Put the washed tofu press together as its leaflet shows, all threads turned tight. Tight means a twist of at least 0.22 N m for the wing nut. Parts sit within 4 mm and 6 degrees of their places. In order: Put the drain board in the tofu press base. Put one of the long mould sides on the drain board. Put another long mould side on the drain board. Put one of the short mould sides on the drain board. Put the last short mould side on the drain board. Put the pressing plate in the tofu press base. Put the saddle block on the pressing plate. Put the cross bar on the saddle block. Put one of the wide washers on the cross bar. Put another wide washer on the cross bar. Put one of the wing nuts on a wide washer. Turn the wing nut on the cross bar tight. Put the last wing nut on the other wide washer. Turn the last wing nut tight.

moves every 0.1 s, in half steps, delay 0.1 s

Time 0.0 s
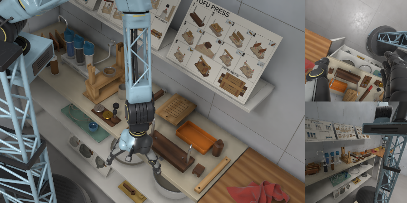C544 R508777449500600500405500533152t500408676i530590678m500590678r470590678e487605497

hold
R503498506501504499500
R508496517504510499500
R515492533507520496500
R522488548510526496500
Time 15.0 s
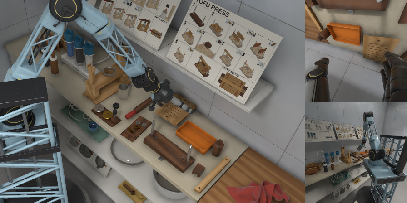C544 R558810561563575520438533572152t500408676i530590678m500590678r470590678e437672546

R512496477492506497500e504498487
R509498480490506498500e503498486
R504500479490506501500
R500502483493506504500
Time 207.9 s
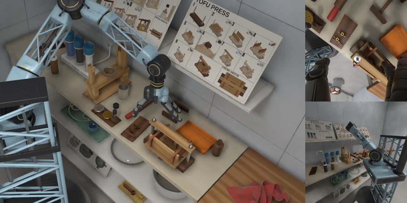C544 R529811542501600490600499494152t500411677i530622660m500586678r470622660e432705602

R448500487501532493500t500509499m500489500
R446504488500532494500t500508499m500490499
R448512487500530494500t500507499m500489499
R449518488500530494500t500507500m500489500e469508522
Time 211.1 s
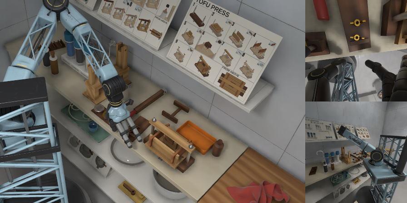C544 R490844542511598487565483426054t500460676i530625657m500537678r470625657e410720622

R538506533500490500500e507516507
R536510531e508520509
R535514530501502499500
R531514523501508499500
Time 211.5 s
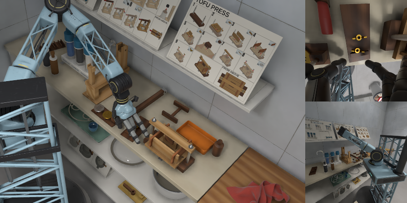C544 R498846549512599487569483430054t500460676i530625657m500537678r470625657e411723623

R524512516501510499500
R515512510500510500500
R510508504500510500500
R504506501501508499500
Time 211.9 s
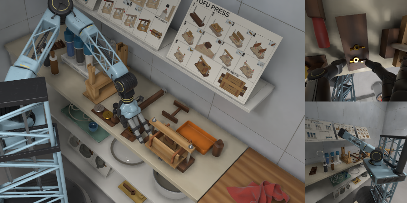C544 R503848552511599487565483426054t500460676i530625657m500537678r470625657e414727625

hold
hold
hold
Rt500502500m500498500
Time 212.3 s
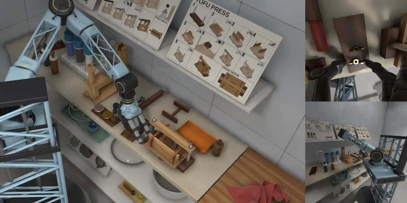C544 R503849552511599487562483423053t500460676i530625657m500537678r470625657e414728625

Rt500505500m500495500
Rt500509500m500492500
Rt500511500m500490500
Rt500505500m500495500
Rt500505500m500495500
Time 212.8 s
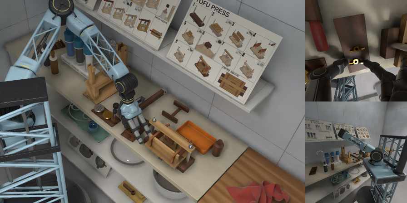C544 R503849552511599487562483423041t500466676i530625657m500531678r470625657e414728625

Rt500502499i500499501m500496499
Rt500507498i500496504m500489497r500497503
Rt500511496i500493506m500483494r500493506
Rt500512497i500492507m500482494r500491508
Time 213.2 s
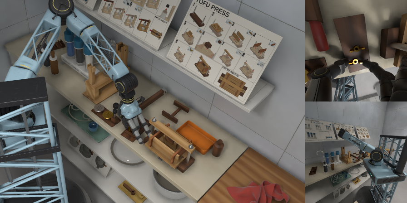C544 R503849552511599487562483423036t500468676i530623658m500528678r470624658e414728625

Rt500512497i500490508r500492507
Ri500492506r500492506
Rr500492506
Ri500495503r500494504
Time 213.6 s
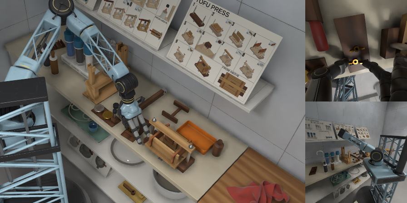C544 R503849552511599487562483423035t500469675i530612668m500527677r470613667e414728625

Rr500494504
Rr500497502
R500492500499502499500i500495503r500497502
R500478503497504500500i500494504
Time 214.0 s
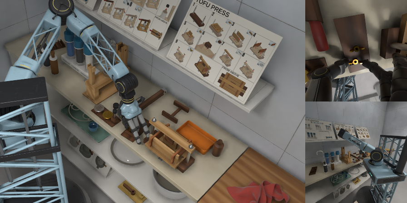C544 R503849552511599487562483423035t500469675i530608670m500527677r470607671e414728625

R496470507499508501500e477496505
R490472510500514500500e474500508
R487480513500518500500i500500499
R486484514500522500500
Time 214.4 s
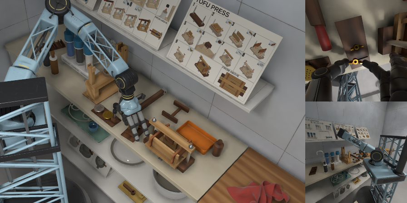C544 R502844554510598486556482419035t500469675i530602674m500527677r470606672e411727625

R490486510500526500500
R490482504500532500500i500496502
R496474493499532501500i500493503
R504464476499530501500e513506499
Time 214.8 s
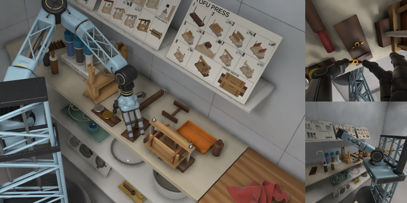C544 R500840555507598484539482410035t500469675i530601673m500527677r470606672e407728627

R519454456500526500500e534498489
R535444435500522500500e554488478
R549438427501518501500e571484470
R559436423501514501500e578482463
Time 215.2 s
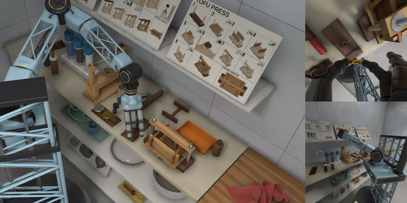C544 R505830546504598483523482404035t500469675i530595676m500527677r470606672e412728625

R566440424500510500500e582484458
R573444429e581484454
R578450434500504500500e582488453
R583456439e582492450
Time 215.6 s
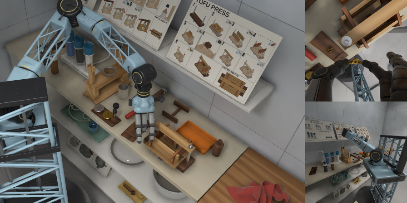C544 R518818531503599483517483403035t500469675i530595676m500527677r470606672e428724617

R587460443501502499500e580498450
R588466447500502497500
R590470449500502497500
R594474450
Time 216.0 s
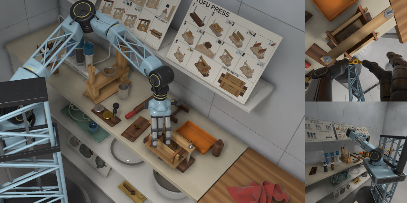C544 R536811520503599483515483403035t500469675i530595676m500527677r470606672e445724606

R599476450501502499500e581514437
R602480453e580522436
R604486457500504497500e577524433
R604490460e573526431
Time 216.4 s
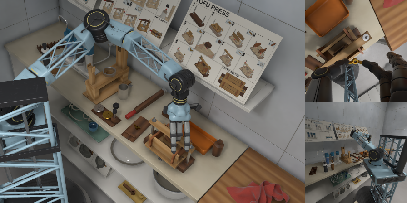C544 R556806510502599484514484402035t500469675i530595676m500527677r470606672e461726594

R587500468501502496500e560526441
R561512479
R533514490
hold
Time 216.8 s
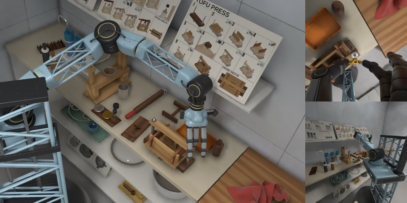C544 R572807504503599484512484402035t500469675i530595676m500527677r470606672e474732582

hold
hold
hold
R500500500
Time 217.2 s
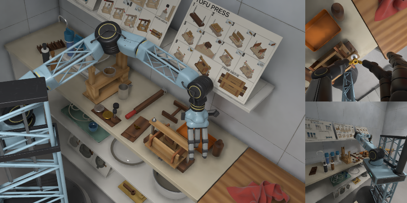C544 R572807504504599484512484402035t500469675i530595676m500527677r470606672e475732581

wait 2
R501506499503502500500
R501510499
R501514499
R500516500
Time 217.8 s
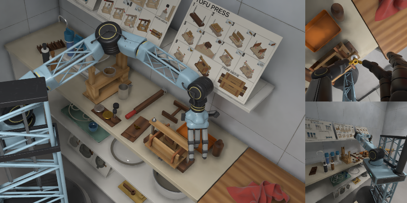C544 R573808504504599485511485402035t500469675i530595676m500527677r470606672e475732580

R500516500
R500516500
hold
R500504500
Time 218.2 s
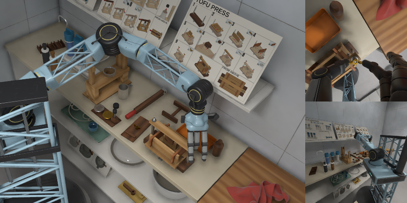C544 R573812504503599485511485402035t500469675i530595676m500527677r470606672e476734580

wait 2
Rt500509498i500499500m500487497
Rt500503499i500499500m500496499
Rt500499500i500501500m500501500
Ri500501500
Rt500499500
Rt500499500m500501500
Rt500497500m500502500
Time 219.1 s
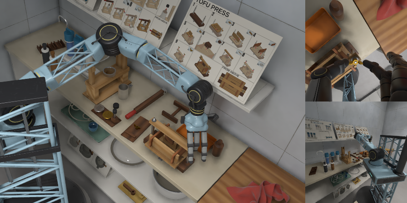C544 R573812504504599485511485402039t500467676i530596676m500530678r470606672e476734580

Rt500492500i500509495m500508500r500506496
Rt500489500i500519489m500510500r500510493
Rt500492500i500520488r500510493
Ri500518488r500509493
Ri500512491r500508493
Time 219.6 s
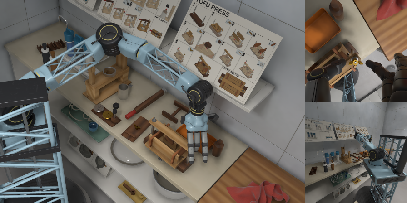C544 R573812504504599485511485402057t500458676i530613666m500539678r470615665e476734580

R501500501501498501500i500508493
R513504510503486500500i500505496r500509492
R522506520504472501500r500510492e506500492
R512506530504464501500
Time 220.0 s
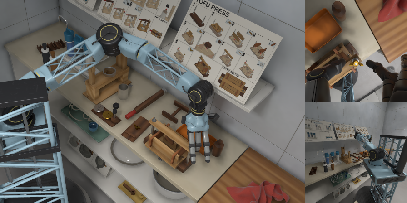C544 R575813505504599487517486402059t500457676i530624657m500540678r470619662e476734579

R497502531504464501500r500504496
R479496515504464501500
R468496495506464503500
R458498480504464504500e484464496
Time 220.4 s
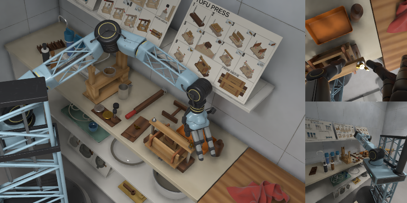C544 R573813510506599491542489410059t500457676i530624657m500540678r470625657e474730580

R448498478504466504500e480464500
R443498497503466503500e472460508
R445498515503466503500e466460514
R463498534503464506500e469470514
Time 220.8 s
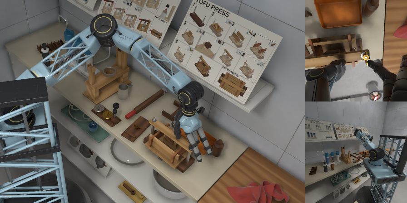C544 R563813507506600495563492423062t500457676i530624657m500543678r470625657e470722580

R487498541503464506500e482482507
R517498534503464506500m500495499
R538498524503464506500m500495500
R545500495503464506500
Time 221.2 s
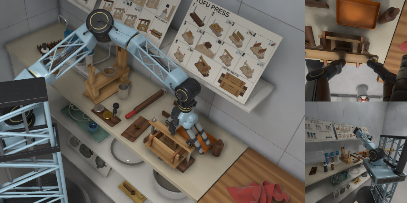C544 R562812513504600498580496441059t500457676i530624657m500540678r470625657e466717581

R544502468503462506500
R525500442501464504500m500504501e537504444
R501500435501466504500m500506501e526496452
R475500446501478501500m500506500e506486475
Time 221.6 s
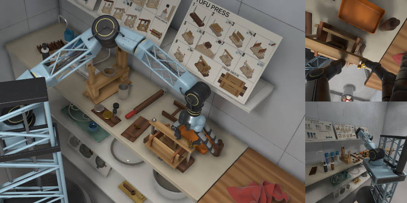C544 R568812508501600499593499464056t500457676i530624657m500537678r470625657e473718572

R455498463m500503500
R448498492
R452498522
R474500542m500496500
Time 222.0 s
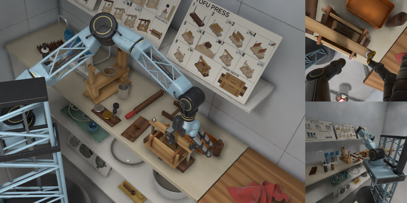C544 R560812503501600500595499470065t500457676i530624657m500546678r470625657e471714569

R495500552m500494499
R525500548m500493499e503518517
R545502534e520530503
R554504506m500498500
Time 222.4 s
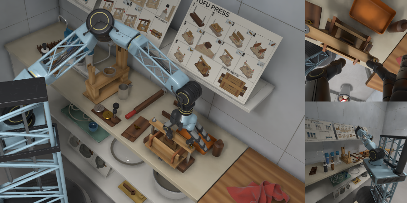C544 R560812511501600500595499469057t500457676i530624657m500538677r470625657e467713574

R551504478
R529502455m500504501
R505502448m500506501
R476500453m500506501
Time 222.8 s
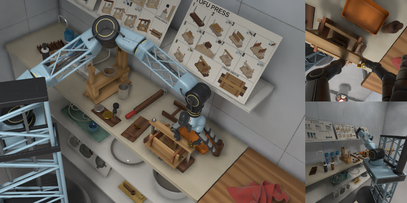C544 R568813507500600500595500470056t500457676i530624657m500537677r470625657e473718570

R458498466m500503501e490484501
R449498494
R453500521
R473500544m500496500
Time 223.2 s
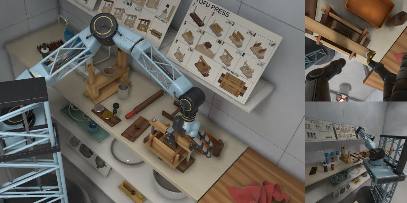C544 R560813503501600500595499470065t500457676i530624657m500546679r470625657e472714570

R495500552m500494499
R525500548m500493499
R545502534e518528502
R555504508m500497500e533534485
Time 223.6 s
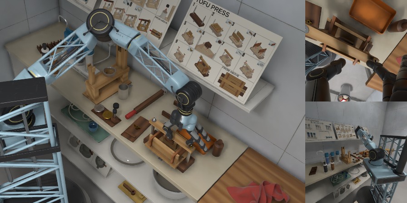C544 R560812511501600500595499469057t500457676i530624657m500538678r470625657e468713574

R550504479m500502500e538530471
R530502456m500505501
R505500448m500506501
R476500453m500506501
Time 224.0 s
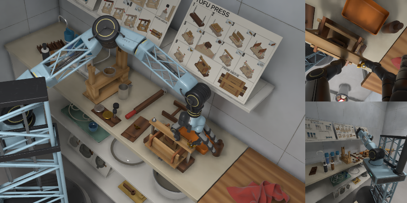C544 R568813507500600500595500470056t500457676i530624657m500537678r470625657e473718571

R456500467m500504500
R448500495m500501500
R455500522e471484531
R473500544m500496500e474496537
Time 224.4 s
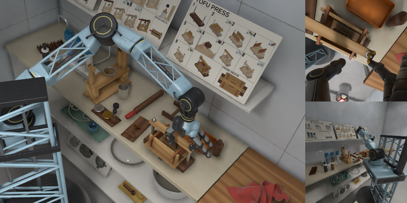C544 R560813503501600500595499470065t500457676i530624657m500546679r470625657e471714569

R497500551m500493499
R525500548m500493499
R545502534m500494499
R554504509m500497500
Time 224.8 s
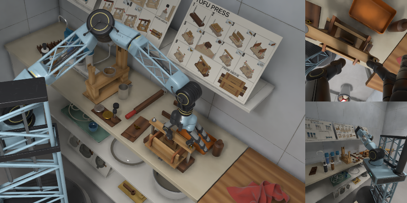C544 R560813510501600500595499468057t500457676i530624657m500538677r470625657e468714575

R551504481
R530502456m500505501e534518464
R506500446m500506501e523508469
R483500452m500506501e507496482
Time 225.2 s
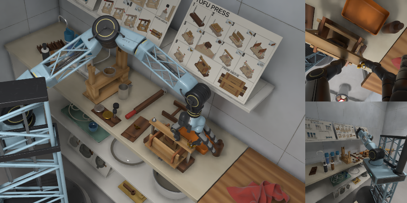C544 R568813507500600500595500470056t500457676i530624657m500537677r470625657e473718570

R469498466m500503501e496486493
R466498486e487482504
R469498497e486486511
R473500504
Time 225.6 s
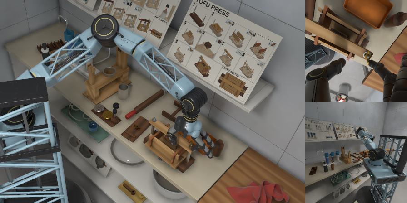C544 R563813502501600500595500470066t500457676i530624657m500547679r470625657e473716568

R476500510m500492499
R479500513m500489499
R481500515m500485498
R486500517m500482498
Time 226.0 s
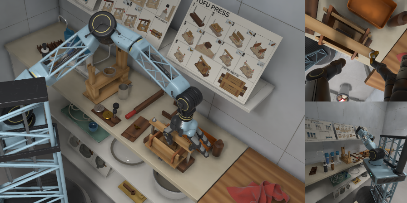C544 R559813503501600500595499469072t500457676i530624657m500553679r470625657e470713571

R487500521m500478498
R488500523m500475497
R491500525m500472496
R493500524m500468496
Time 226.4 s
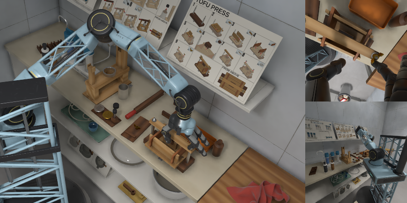C544 R557813504501600499595499468074t500457676i530624657m500556679r470625657e468712573

Rm500465495
Rm500463494
Rm500460493
Rm500458492
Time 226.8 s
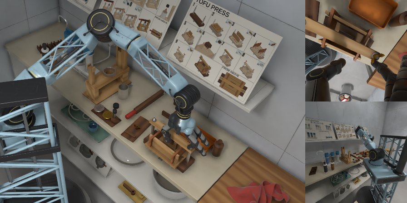C544 R557813505501600499594499467074t500457676i530624657m500555679r470625657e468713574

Rm500456490
Rm500454489
R497500514m500452488
R511498500m500451487
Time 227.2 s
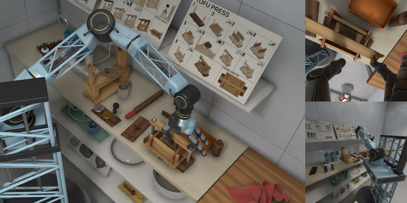C544 R557813505501600499594499466071t500457676i530624657m500552679r470625657e468713574

R523496486m500451486e523514478
R520490483m500454485
R510484490m500465487
Rm500499501
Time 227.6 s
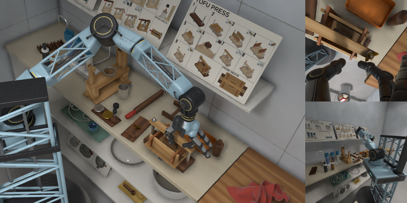C544 R561812502500600500595500469027t500457676i530624657m500508667r470625657e471715570

R504496493m500528511
R501500496m500535512
R500498497500500500500m500528507
Rm500519503
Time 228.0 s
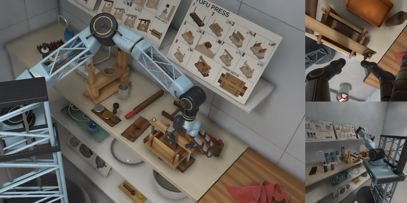C544 R561811501500600500595500470048t500457676i530624657m500529676r470625657e472714569

R501500501m500505501
R499488504
R494468508500502500500t500504500i500499501m500493500r500499501
R483454520500506497500t500501500i500500499m500499500r500501500
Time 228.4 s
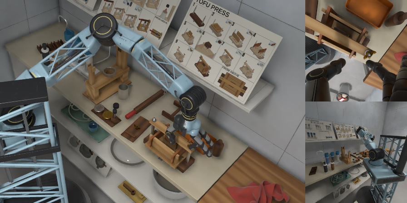C544 R562810501500600500595500469058t500457676i530624657m500539678r470625657e471714569

R469456534499512496500t500503500i500500499m500497500r500500501
R451470556497518494500i500501499m500501500e439472560
R438482574496522493500r500499500e423476578
R428492587496522493500e410478585
